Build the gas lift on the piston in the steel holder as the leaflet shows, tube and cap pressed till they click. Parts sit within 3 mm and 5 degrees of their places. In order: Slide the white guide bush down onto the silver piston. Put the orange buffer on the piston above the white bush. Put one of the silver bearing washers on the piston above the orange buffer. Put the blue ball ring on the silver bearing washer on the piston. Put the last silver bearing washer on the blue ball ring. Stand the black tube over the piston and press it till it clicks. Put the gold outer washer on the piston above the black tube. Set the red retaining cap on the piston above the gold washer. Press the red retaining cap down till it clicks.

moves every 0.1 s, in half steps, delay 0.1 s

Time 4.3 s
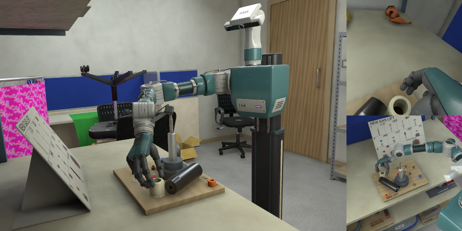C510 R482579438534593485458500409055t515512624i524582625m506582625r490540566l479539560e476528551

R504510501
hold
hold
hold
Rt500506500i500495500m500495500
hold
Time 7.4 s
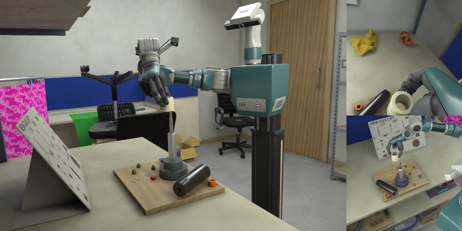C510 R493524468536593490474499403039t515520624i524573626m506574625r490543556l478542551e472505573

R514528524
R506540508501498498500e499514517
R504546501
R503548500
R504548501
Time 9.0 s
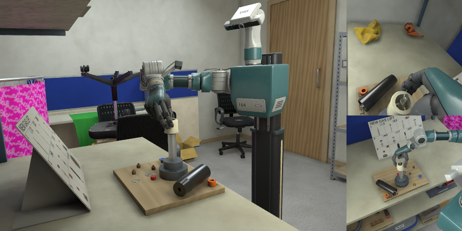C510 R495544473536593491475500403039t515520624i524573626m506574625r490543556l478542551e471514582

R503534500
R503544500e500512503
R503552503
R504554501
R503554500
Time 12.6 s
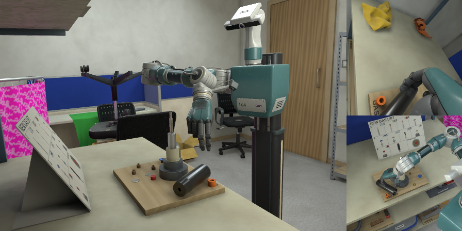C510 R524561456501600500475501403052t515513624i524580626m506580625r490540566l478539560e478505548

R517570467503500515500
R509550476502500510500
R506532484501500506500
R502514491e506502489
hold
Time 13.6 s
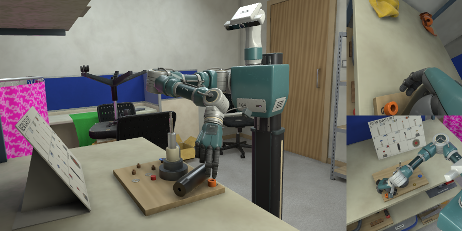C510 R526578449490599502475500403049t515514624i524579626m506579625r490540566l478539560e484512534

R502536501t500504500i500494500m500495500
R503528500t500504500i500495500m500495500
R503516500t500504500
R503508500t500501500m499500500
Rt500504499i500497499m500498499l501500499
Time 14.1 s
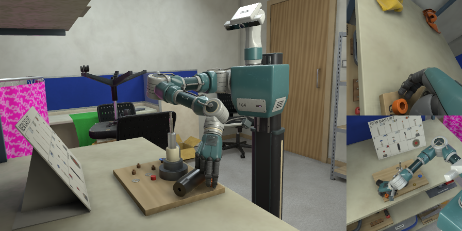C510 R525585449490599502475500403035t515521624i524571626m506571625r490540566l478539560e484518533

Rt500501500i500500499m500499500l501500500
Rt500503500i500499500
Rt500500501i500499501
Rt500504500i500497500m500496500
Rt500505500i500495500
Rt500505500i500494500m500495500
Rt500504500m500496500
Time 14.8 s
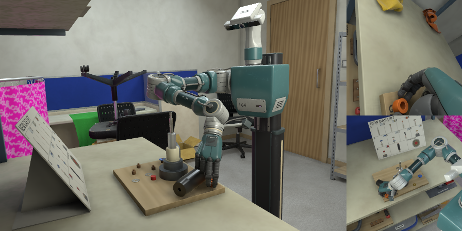C510 R525586448490599502475500403025t515527624i524566625m506567625r490540566l479539560e484518533

Rt500504500i500495500m500496500
Rt499500500i500498500m500495500
Rt500504499i499497499m500499499
Rt501511497i499495498m500497498r500500498l500500498
Rt502517495i499493498m500495498r500500497
R502498501m500494498l501500497
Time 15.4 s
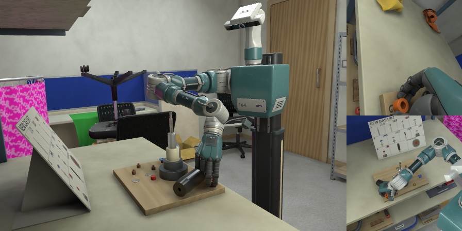C510 R525586448490599502475500403019t515529624i524562625m506564625r490540565l479539559e484518533

R504486501i499492498m500493498r500500497
R506470499500498500500i498491497r500500497l501501497
R504446498500494500500t501514496m500492497e500466503
R503426500502490501500t501515496r500500497l500500498e499454507
R497410503500488500500l500500498e496448517
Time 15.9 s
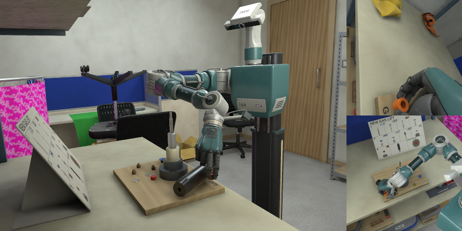C510 R526577448490599502478500403018t515530624i524562625m506564625r490540561l479540555e484514534

R494404508500484500500t501516495r500501497l500500498e490448531
R486402514500482500500l500501498e488450539
R478404521500480500500
R470406527500480500500
R463412532500480500500r500501499l500501499
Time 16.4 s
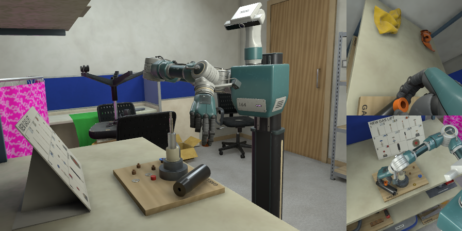C510 R521551452490599500494500400017t515530624i524562625m506564625r490541557l479540552e481500543

R457418537500480500500
R451426543500480500500
R443438549502482501500r500501499e485492568
R440450554502484501500e487498569
R443466549500488500500e489508561
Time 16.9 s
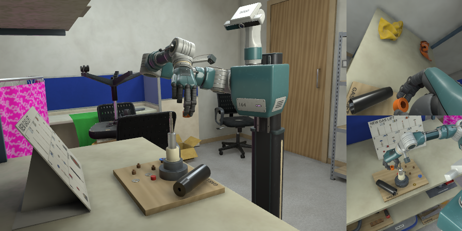C510 R507531464489599499512500401017t515530624i524562625m506564625r490542556l478541551e476496561

R451482543500492500500e491514552
R466494532500494500500e493512536
R479500519502496501500
R492500509
R500500503
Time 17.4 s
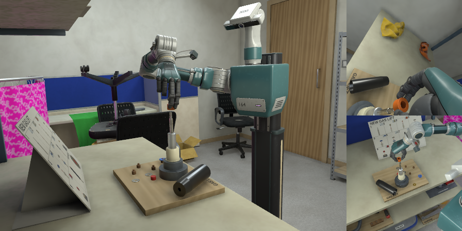C510 R496528473490599498518500402017t515530624i524562625m506564625r490543556l478541551e474498573

hold
hold
R500502503497500495500
R498504506495500491500
R499506507498500493500
R504508501500500497500
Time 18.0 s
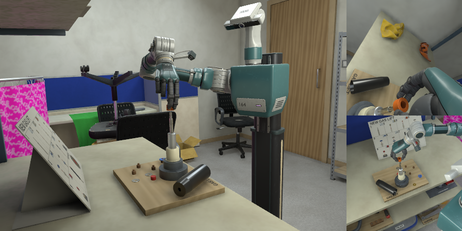C510 R496529473493600496518498402017t515530624i524562625m506564625r490543556l478541551e473500576

R504512498
R504516498
R504522501
R503528503
R502534501
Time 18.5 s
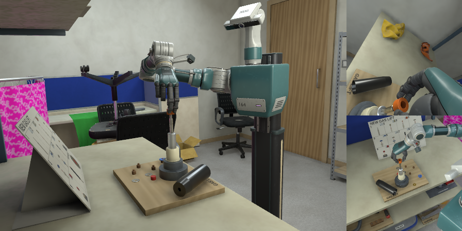C510 R496533474494600496518497402017t515530624i524562625m506564625r490543556l478541551e473502576

R503536500
R504534498
R506534499
R504534501
R502532501m499492496e499510504
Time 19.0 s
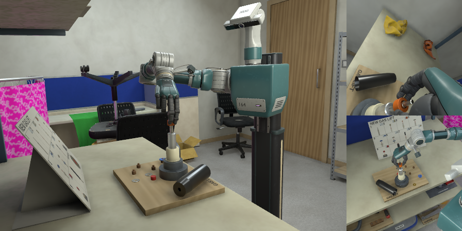C510 R496542473494600496518497402017t515530624i524562625m506564625r490543556l478541551e472506577

R503524500
R503514500
hold
hold
hold
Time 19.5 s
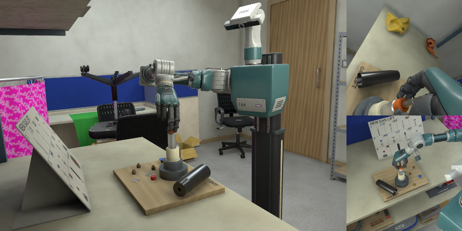C510 R496548474494600496518497402017t516530624i524561625m505563624r490543556l478541551e472508577

R503500500t500508498i499496499m500496499
R503502500t500499500i500499500m500499500
Ri500501500m500501500
R504496501t500499500i500502500m500502500
R504478501t500499500i500503500m500503500
R503454500t500498500i500503500m500503500
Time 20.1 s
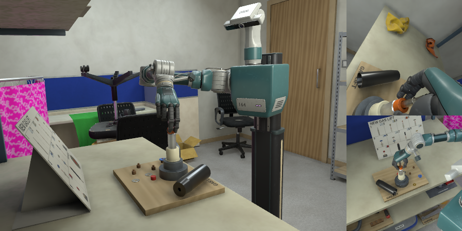C510 R496548474494600496518497402021t515528624i524563626m505565625r490543556l478541551e472508577

R503436500t500492500i500510500m500509500r500500503l500499501
R503430500t500492500m501507500r500499504l501498505
R504442498r500497504
R504462498m501502500r500498505l500499503e504480498
R503480500r500500504l500500502
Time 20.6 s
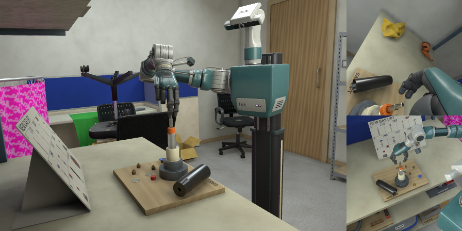C510 R496533474494600496518497402038t515520624i524573626m506573625r490541560l479539555e473503576

Rr500500504l500500502
hold
Rr500500502l500500502
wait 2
Rt500499500i500502500m500499500
Rt499492501i498510501m499491496l501500501
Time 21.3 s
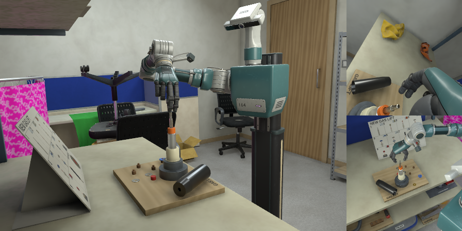C510 R496531474494600496518497402040t515519624i524574626m506574625r490540566l478539559e473501576

Rt499481501i495521501m499476479
Rt500474500i494526499m500471459
Rt501477498i494521497m500480460
Rt501486497i498511497m501494473
Ri497504498
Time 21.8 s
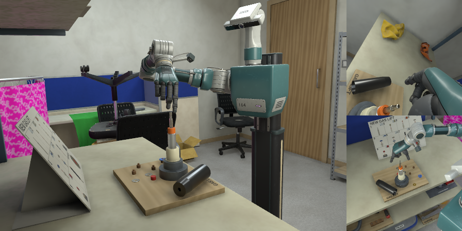C510 R496531474494600496518497402067t515491624i517604625m506543582r490541566l479539560e473501576

Rm500500495
hold
Rt500504501i500499500
R494512498500498500500t500512502i500494501
R482528493500494500500t500515501i500489500
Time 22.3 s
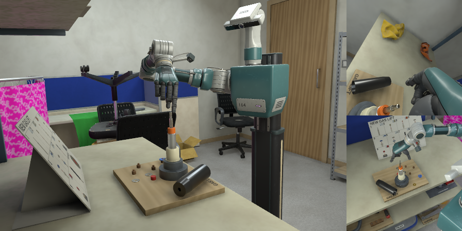C510 R496531474494600496518497402067t515490623i515599626m506543574r490541566l479539560e473501576

R466550490501486498500t500514496
R455568486501478498500t500512490
R447580485501472498500t500512483i500494490
R446584484501468498500t501510486i501489482
R446586484501464498500t501512492i501490484e498552467
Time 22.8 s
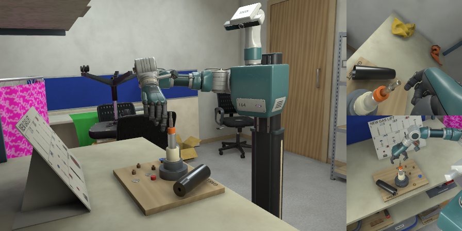C510 R484548470497600497536498407036t516513612i515584621m506543574r490541566l479539560e472511574

R446588484503462497500t501509497i501491491e502544457
R446588484501464498500t500504499e507546451
R447586485503466500500t500502500
R458578488503472500500i501496500
R469572490500480500500t500501500
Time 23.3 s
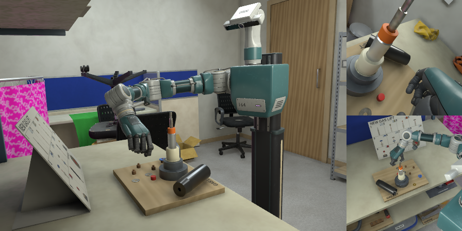C510 R469572466501600499564499423021t517522607i517573608m506543574r490541566l479539560e473524562

R480554493499486502500i500498500
R488536498502492501500t500501499i500498499
R496518499502496501500t500499500i499500500
Rt501500500
Rt500500501
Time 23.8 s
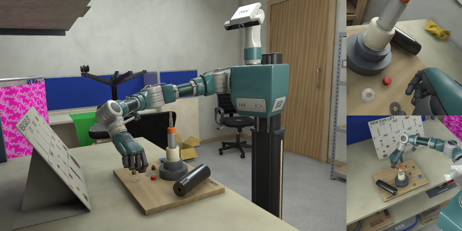C510 R464583464501600499571499430018t517523606i517570607m506543574r490541566l479539560e476531554

Rt500501500
hold
R502512501
R500528503
R502534501
R503530500
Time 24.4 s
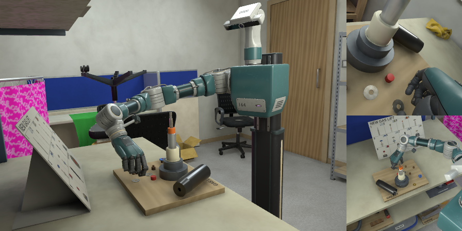C510 R464587464501600499571499430018t517524606i517570608m506543574r490541566l479539560e476532553

R503520500
R504514501
hold
R503500500
hold
hold
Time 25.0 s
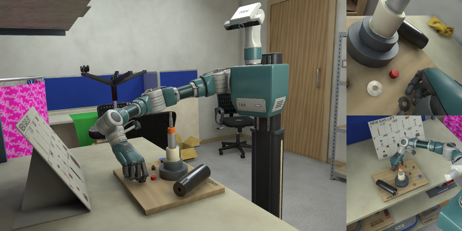C510 R464591464501600499571499430018t517524606i517570607m506543574r490541566l479539560e477535553

Rt500504500i500496500
Rt500505500
Ri500495500
Ri500495500
hold
Rt500498500i500499500
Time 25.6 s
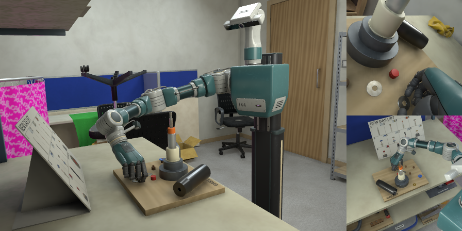C510 R464591464501600499571499430011t517528607i517566608m506543574r490541566l479539560e477535553

Rt500501499i500498499m500500498r500500499l500500499
Rt501503498i501495498m500500497r500500497l500500497
Rm500500497
Rm500500497r500500497l501500497
Rt500503499m500500497r500500497l501500498
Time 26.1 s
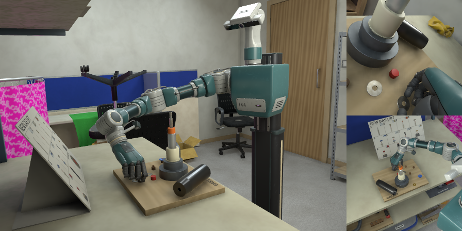C510 R464591464501600499571499430011t518528606i518565608m506543571r491540563l479539557e477535553

Rm500500497l500500498
Rm500500497r499500497l500500498
R504498501
R504488501m500500497r500501498l500501498e498490499
R504476501e497486500
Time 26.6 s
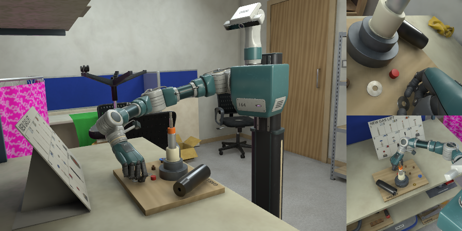C510 R464591464501600500571499430011t518528607i518565608m506543567r490540559l479539554e477535553

R507458501500502500500e496482507
R512440502500506500500m500501499r499501499l500501499e493476515
R517420504500510500500e490464525
R523410506500512500500e488458527
R528404507500514500500e490456528
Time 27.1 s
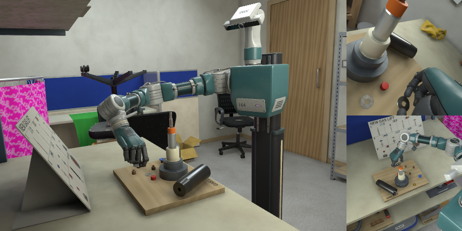C510 R466576465501600499567499426012t518528607i518565608m506544564r490542558l478541552e475528557

R533404507500516500500e493458530
R538406508500516500500e493458528
R540408508500516500500e497456526
R545412511500518500500e498456524
R552414512500516500500
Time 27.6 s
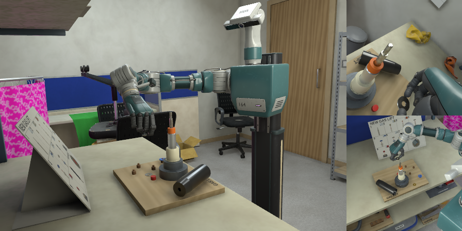C510 R475550467500600499555499417012t518528607i518565608m506544564r490542558l478541552e472516565

R560420516501514498500
R565432515501514498500
R565458515500510500500
R558478515500508500500
R544492510
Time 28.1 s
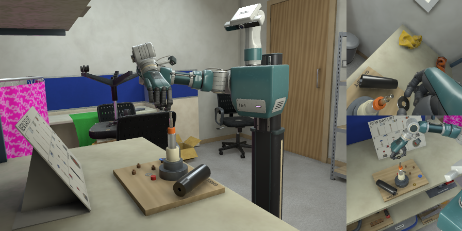C510 R491534472500600499545499411012t518528607i518565608m506544564r490542558l478541552e473506571

R529500506
R516502503
hold
hold
R503500500
R500502500
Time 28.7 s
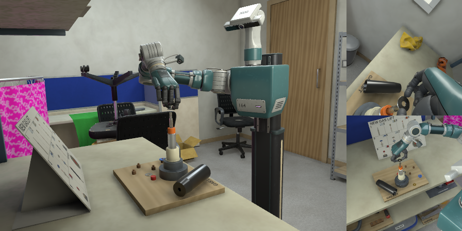C510 R496533473500600499544499410012t518528607i518565608m506544564r490542558l478541552e473505572

R498504499
R500506500
R502508501
R503510500e499500504
R503510500
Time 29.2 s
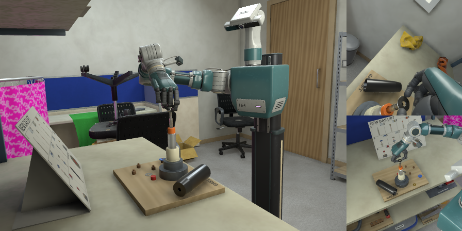C510 R495535473500600499544499410012t518528607i518565608m506544564r490542558l478541552e472506572

R503510500
R504512501
R504510501t499504498
R503510500
R503510500
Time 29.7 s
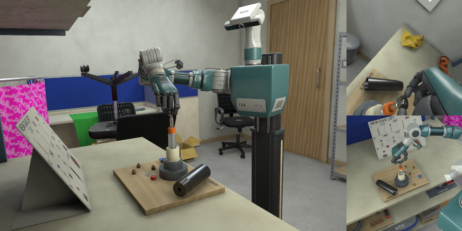C510 R495538473500600499544499410011t517528607i518564608m506544564r490542558l478541552e472507573

R503510500
R503510500
R504510501
hold
hold
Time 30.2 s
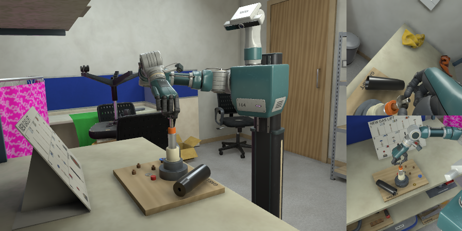C510 R495541473500600499544499410010t517529606i518564608m506544564r490542558l478541552e472508573

hold
R503500500t500502499i500497499
Rt500501500i500499500
Rt500499500i500501500
R504498498t500498500i500502500
R504484498t500497500i500503500
R503464503t500496500i500505500m500500502r500500501l500500501
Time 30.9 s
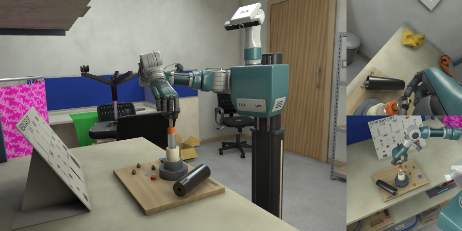C510 R495541473500600499544499410012t517527606i518566608m506544564r490542558l478541552e472508573

R501450508t500496500i499505500m500499505r500500502l501498503
R497446519m500499507r501497504
R490462541m500500506r501497504l500499502e501488537
R483488561m500500505r500498503l500500502e500498562
R479520576500502500500r500500502l500500502
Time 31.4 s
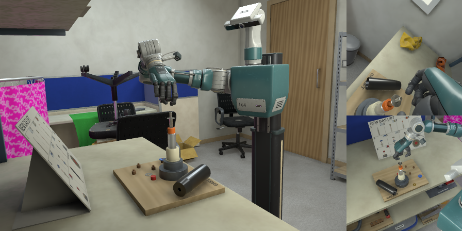C510 R493530479500600499544499410019t517523607i517571608m506543572r491539562l478539555e472504576

R478548580r500500502
R480570574l500500502
R484582563r500501502
R489592551l500500502
R492596540r500501502l501500502
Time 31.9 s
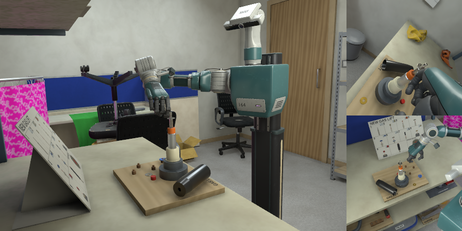C510 R487547499500600499543499410019t517523607i517571608m506543574r490539565l478539558e474513598

R493600530e512530539
R496600523e510524529
R498590514e506520518
R501574508
R503554503
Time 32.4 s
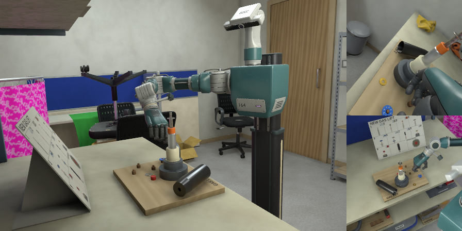C510 R485573505500600499543499410019t517523607i517571608m506543574r490540566l479539560e476520607

R503536500
R503516500
hold
R503498500
hold
hold
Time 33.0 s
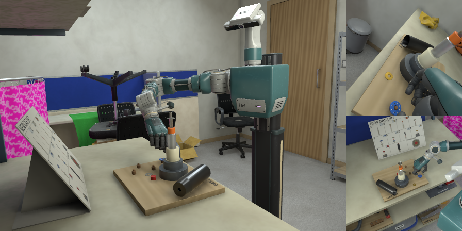C510 R485580505500600499543499410019t517523607i517571608m506543574r490540566l479539560e476523607

hold
R503512500
R500526500
R500532500
R503528500
R503522500
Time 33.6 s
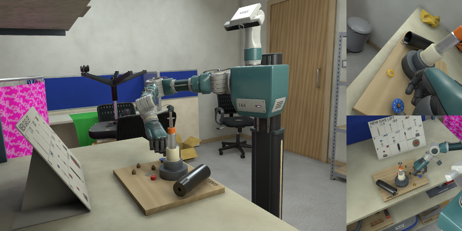C510 R484584505500600499543499410019t517523607i517571608m506543574r490540566l479539560e476524606

R503516500
hold
hold
hold
Rt501505500i501495500
hold
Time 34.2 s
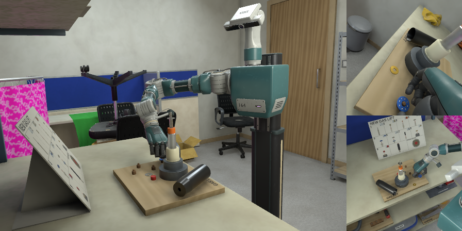C510 R484588505500600499543499410019t517523607i517571608m506543574r490540566l479539560e476526606

Ri501495500
Ri500495500
Rt500501500i500495500
Rt500499500i500499500
Rt500500499i501498499r500500499l500500499
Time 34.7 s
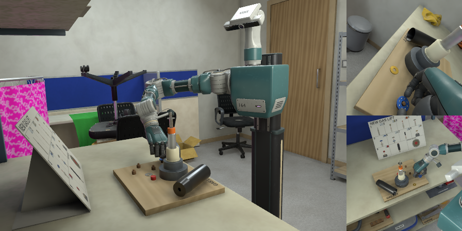C510 R484588505500600499543499410012t518527607i517564608m506543574r490540566l479539560e476526606

Rt500502498i501497498m500500497r500500497l500500497
R503496500t500504499i501495498
R503486500t500504499m500500497r500500497l500500497
R503474500m500500497r500500497l500500498
R503462500m500500497l500500498
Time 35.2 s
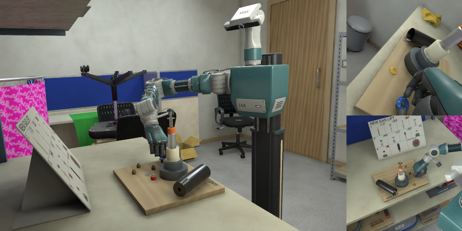C510 R484587505500600499543499410011t517527607i518564608m506543571r491540563l479539557e476525606

R504446498500502500500m500500497r500500497l500501498
R505426494500506500500m500500497r500500497l500501498
R507410488500510500500e498472499
R509400479500510500500m500501498r499501498l500501498e493466489
R513400472500512500500e492468478
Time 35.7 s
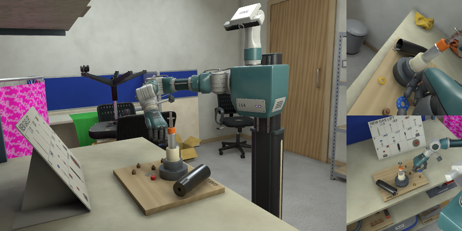C510 R485570504500600499539499408011t517528607i518564608m506543566r491540559l479540554e476521607

R512402466500514500500e492468470
R516406459500514500500m500501499r500502499
R520408451500512500500
R523418441500512500500
R526432431500512500500
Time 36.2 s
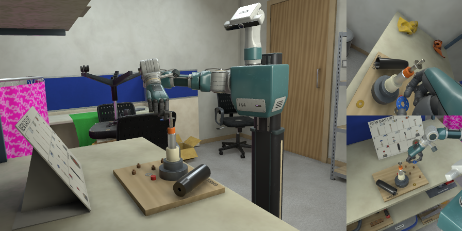C510 R488544494500600499528499404012t517528607i518564608m506545565r490542557l478541552e473511597

R527452426500510500500e496462427
R528474429500508500500e499472429
R522490443499506502500e500486443
R516500462499504502500
R509504479
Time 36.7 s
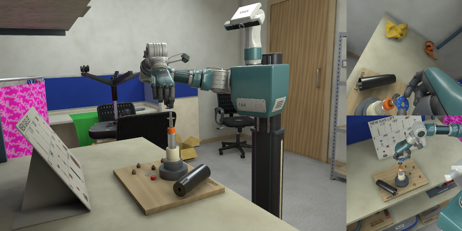C510 R495533476500600499519499402012t517528607i518564608m506545564r490542557l478541552e473503578

R506502492
R504500498
hold
hold
R503502500
R501506498
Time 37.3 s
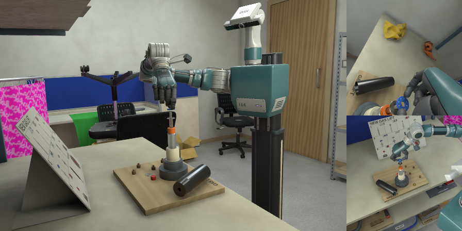C510 R496533473500600499518499402012t517528607i518564608m506545564r490542557l478541552e473503575

R500510500
R500510500
R503510500
R504510501
R504512501
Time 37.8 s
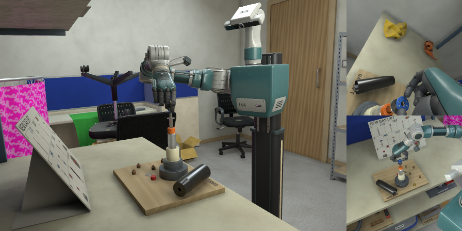C510 R495536473500600499518499402012t517528607i518564608m506545564r490542557l478541552e472504575

R503512500
R503510500
R503510500
R503510500
R504506501
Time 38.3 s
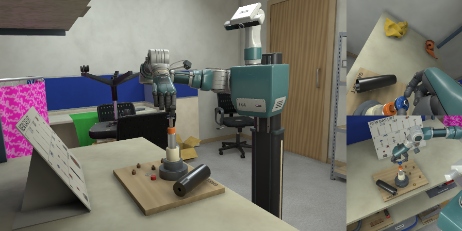C510 R495539473500600499518499402012t517528607i518564608m506545564r490542557l478541552e472506576

R504502501
hold
hold
R503500500t501503498
R503502500t500502499i500498499
